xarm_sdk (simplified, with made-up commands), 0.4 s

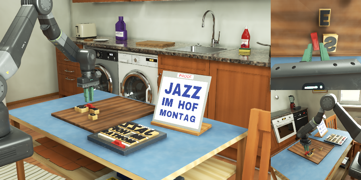R 617 115 59, 0 0 -100, -100 -7 0, 20. Base. Camera -381 -1232 530, 68 69 -25, 71 -71 -1
arm.set_servo_cartesian([616.7, 115.3, 59.0, 179.8, -0.1, -86.0])
arm.set_gripper_position(154)
base.move(0.0, 0.0, 0.0)

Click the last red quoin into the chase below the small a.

arm.set_servo_cartesian([618.7, 114.9, 58.5, 180.0, 0.3, -81.5])
base.move(-0.2, -0.2, 0.0)
